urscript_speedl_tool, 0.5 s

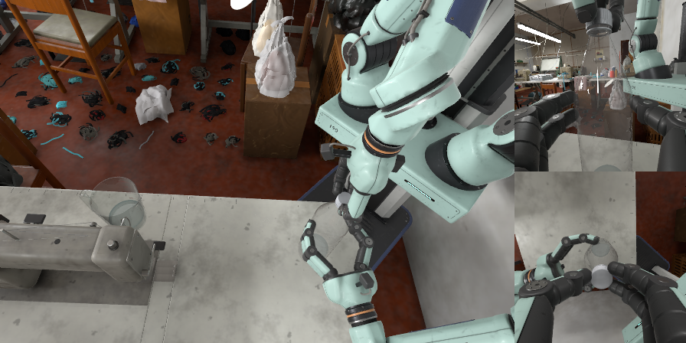R 213 524 296, 0 100 0, 19 0 98, 23, tips 0 -24 176, 15 20 177, -15 24 178. L 212 650 288, -22 -5 97, 97 0 22, 78, tips 0 56 176, 15 -45 178, -15 -45 179. Camera 850, 5 83 56, 100 -6 0

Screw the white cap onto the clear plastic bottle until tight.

speedl(in_tool([0.000, 0.000, 0.000, 0.00, 0.00, 0.00]), a=5) # right
rq_move(206) # right
set_thumb([0.000, -0.018, 0.003]) # right
set_index([0.000, 0.015, 0.003]) # right
set_middle([0.000, 0.018, 0.003]) # right
speedl(in_tool([0.000, 0.000, 0.000, 0.00, 0.00, 0.00]), a=5) # left
rq_move(112) # left
set_thumb([0.000, 0.013, 0.000]) # left
set_index([0.000, -0.013, 0.000]) # left
set_middle([0.000, -0.013, 0.000]) # left
